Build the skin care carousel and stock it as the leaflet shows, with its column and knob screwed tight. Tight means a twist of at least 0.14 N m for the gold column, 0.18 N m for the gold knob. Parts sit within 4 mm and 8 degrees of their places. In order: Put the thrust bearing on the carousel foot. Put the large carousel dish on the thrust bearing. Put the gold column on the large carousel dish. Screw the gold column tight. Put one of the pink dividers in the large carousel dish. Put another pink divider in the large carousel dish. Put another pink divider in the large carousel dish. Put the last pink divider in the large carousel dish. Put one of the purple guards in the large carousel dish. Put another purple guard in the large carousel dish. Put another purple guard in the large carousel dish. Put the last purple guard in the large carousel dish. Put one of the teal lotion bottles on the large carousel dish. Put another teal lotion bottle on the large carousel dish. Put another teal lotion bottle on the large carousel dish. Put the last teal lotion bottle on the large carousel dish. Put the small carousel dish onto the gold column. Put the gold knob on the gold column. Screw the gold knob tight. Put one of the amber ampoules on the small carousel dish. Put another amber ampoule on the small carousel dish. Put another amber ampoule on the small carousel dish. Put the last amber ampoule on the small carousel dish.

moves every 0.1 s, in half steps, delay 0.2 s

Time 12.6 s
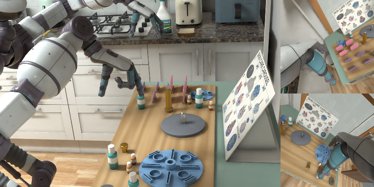C525 R474635549501600500599499484080t521488652i522621654m509555593e386625465 L497633710501600500402501519119t521512652i534373655m509372654e389608791

R472560417i500490498 L558506434500536500500i500507499m500511500e571498468
R473568418t500505499i500489493 L560512434497538499500i500508500m500511500
R472572423t500506499i500494494 L558518434497538499500t500499498i500510500m500511500
R473576425t500508500i501495492 L558524434499538498500t500496499i500510500m500511500
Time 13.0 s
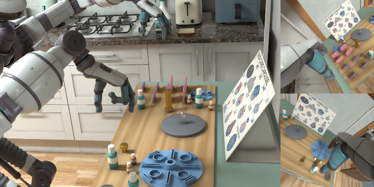C525 R470642536501600500599499484061t522501654i522608654m509555593e368627458 L506631700500600501408500539095t522500656i534384655m509383654e402605784

R475578426t500509498i501497494 L557530432499536498500t500492500i500511500m500511500
R477582430t501510492 L556536435497534499500t500490500i500511500m500511500e566496452
R478584434t502509491i500500499 L554538440497534499500t500489500i500511500m500511500e564498451
R478584442t500508500i501493498m500500498 L545540451499528498500t500490500i500511500m500511500
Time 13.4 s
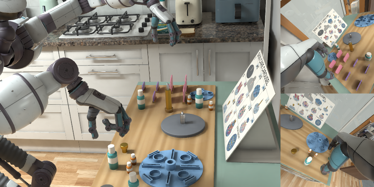C525 R464659518501600500599499484046t522510653i523597644m509555593e346627454 L520636684501600501424500565075t522494653i534397655m509399655e417603776

R482580451501502497500t499497503i500500499m500499500 L533542461500522500500t500490500i500507500m500505500
R486572465t500500496 L520538477500514500500t500490500i500506500m500505500
R489560474t500505496i500498500m500500499 L513530487t500490500i500504500
R493548485t500516494i501488497m500500496 L505518496499502498500t500498499i500503499
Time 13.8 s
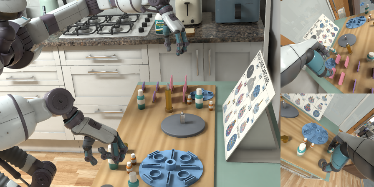C525 R460675507500600500599500484035t523519648i523593642m509555592e332625453 L529643674501600500438500579052t522482654i534409655m509411655e429604766

R497536492t500500495i500502500m500501500 Lt501487497i499509498m500508498
R499522496i499506501m500500502 Lt500498500i500501500m500501500
Lt500497501
Lt500493499i500502500m500502499
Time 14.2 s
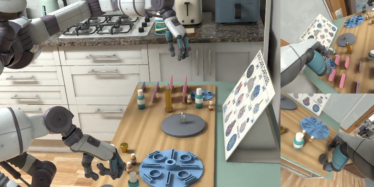C525 R458687502501600500599499484023t523528643i524588640m509554590e329624453 L531649671501600500442500582036t522472653i533416654m509416654e431605765

Lt499500500i500498500m500498500
hold
hold
R499522503498500501500
